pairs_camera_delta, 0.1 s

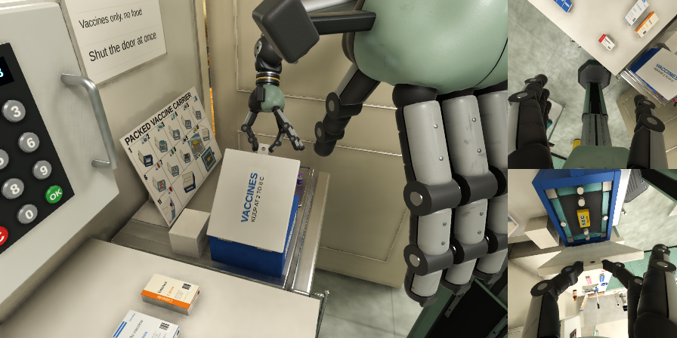R 25 -60 756, -6 100 4, 95 7 -30, 24, tips 0 -21 144, 23 91 139, 0 20 147, -23 88 141. L 90 14 225, 0 82 57, -31 -54 78, 126, tips 0 76 145, 23 -74 147, 0 -74 147, -23 -74 147. Base. Camera 665, 1 -82 -57

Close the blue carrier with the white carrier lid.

R: position x=+6 y=+14 z=+47 rotation rx=+1.0 ry=+0.0 rz=-0.1 grip=-15 thumb thumb_x=+0 thumb_y=+3 thumb_z=-1 index index_x=+0 index_y=+0 index_z=+0 middle middle_x=+0 middle_y=-11 middle_z=-3 ring ring_x=+0 ring_y=+0 ring_z=+0 | L: position x=+0 y=+0 z=+0 | base forward=+0 left=+0 turn_left=+0.0
